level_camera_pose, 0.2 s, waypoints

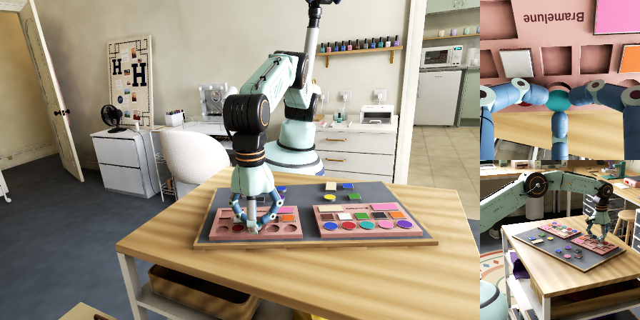R 5 352 566, 0 100 0, 79 0 -61, 24, tips 0 -22 132, 16 9 132, -17 10 132. Base. Camera 384, -3 33 94, 100 9 0
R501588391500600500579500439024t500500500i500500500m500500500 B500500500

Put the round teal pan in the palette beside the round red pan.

R501590392500600500579500439009t500503498i496497498m504496497
